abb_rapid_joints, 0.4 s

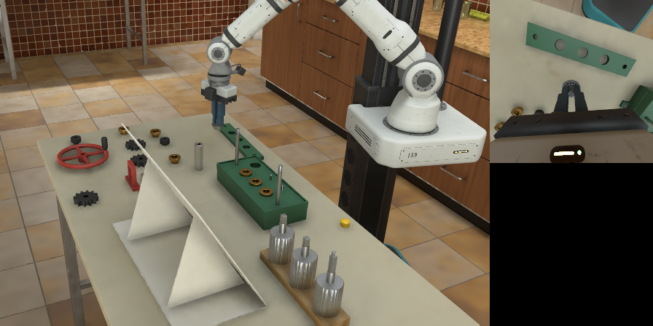R joints 108 43 92 0 45 -52, -119 -561 90, 0 0 -100, 82 57 -1, 11. Torso joints 510. Base. Camera 1448 -841 776, -86 20 -47, 21 98 4
MoveAbsJ [107.6,42.7,92.3,-0.3,44.6,-52.2], vmax, fine, tool0;
g_MoveTo 10.7;
Set_torso [509.9];
Set_base [0.0,0.0,0.0];

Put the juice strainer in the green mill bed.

MoveAbsJ [98.9,36.3,102.2,0.0,41.4,-43.7], vmax, fine, tool0;
g_MoveTo 0.3;
